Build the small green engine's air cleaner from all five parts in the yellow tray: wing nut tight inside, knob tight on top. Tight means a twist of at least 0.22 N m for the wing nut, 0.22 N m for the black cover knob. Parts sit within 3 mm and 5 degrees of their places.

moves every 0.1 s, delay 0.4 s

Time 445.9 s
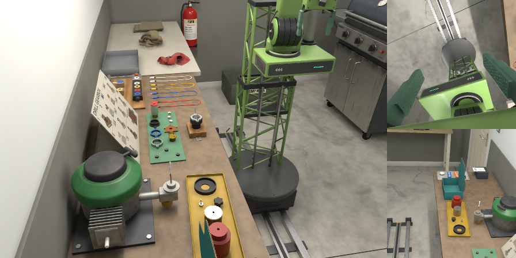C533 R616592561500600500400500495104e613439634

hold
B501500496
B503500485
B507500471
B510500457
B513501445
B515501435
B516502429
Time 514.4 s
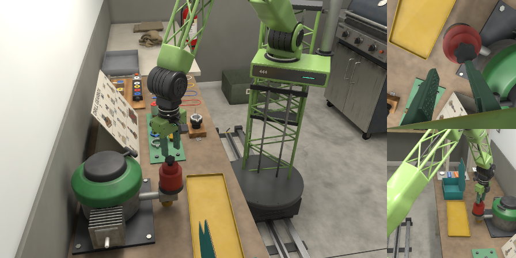C533 R482660460500600499436499424045e526506518

R484503484
R474503497
R472503512
R479503524
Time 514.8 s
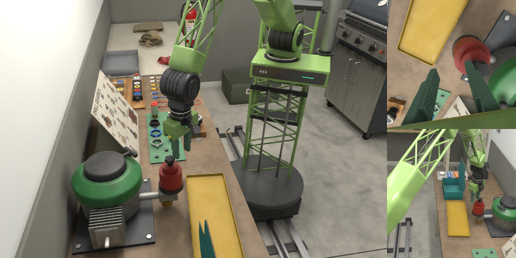C533 R491660455500600500435500424042e531506515

R493503526
R507503522
R518503511
R526503498
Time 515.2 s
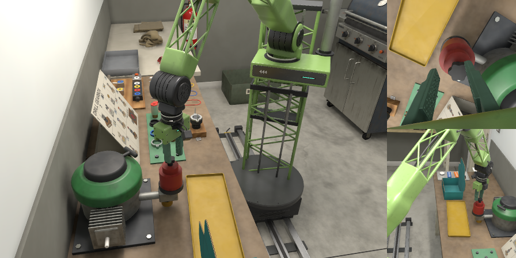C533 R484660451500600500436500423043e527509515

R524503484
R514503474
R498503476
R484503484
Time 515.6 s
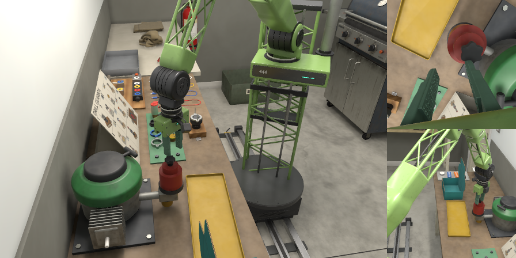C533 R484660461500600499435499424044e527506518

R474503497
R471503512
R480503523
R492503527
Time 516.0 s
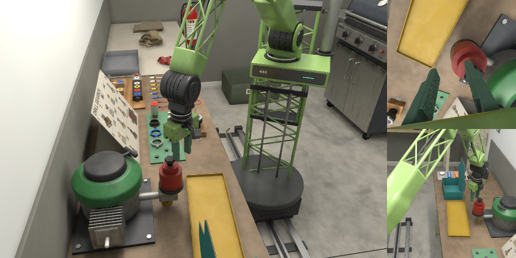C533 R490660452500600500435500424043e531507513

R506503521
R519503512
R525503498
R525503484
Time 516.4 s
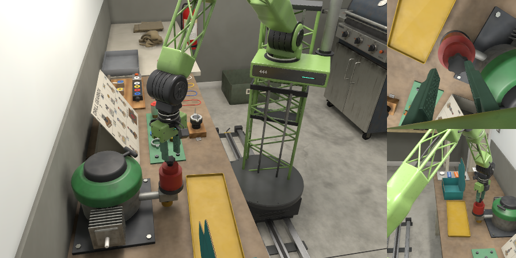C533 R481660455500600500436500424043e526509516

R513503476
R499503475
R483502482
R471500491
